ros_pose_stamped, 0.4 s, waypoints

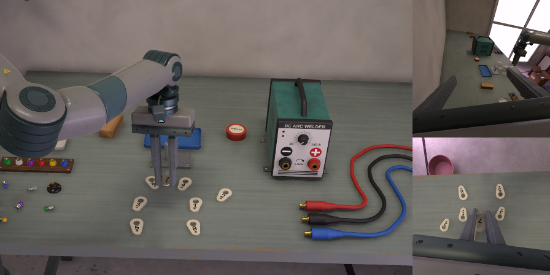R 385 -656 89, -12 -15 -98, -53 85 -7, 21. L 508 -62 313, 32 -87 -36, -83 -45 34, 128. Camera -372 -1409 964, 62 53 -58, 66 -75 3
right_pose: {position: {x: 0.3849, y: -0.6558, z: 0.0894}, orientation: {x: 0.269, y: -0.958, z: 0.058, w: 0.078}}
right_gripper: {position: 0.0209}
left_pose: {position: {x: 0.5075, y: -0.0620, z: 0.3132}, orientation: {x: 0.754, y: -0.336, z: 0.394, w: 0.403}}
left_gripper: {position: 0.1280}

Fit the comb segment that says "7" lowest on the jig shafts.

right_pose: {position: {x: 0.4411, y: -0.6215, z: 0.0926}, orientation: {x: 0.545, y: -0.827, z: 0.132, w: 0.031}}
right_gripper: {position: 0.0156}
left_pose: {position: {x: 0.5078, y: -0.0622, z: 0.3132}, orientation: {x: 0.754, y: -0.336, z: 0.394, w: 0.403}}
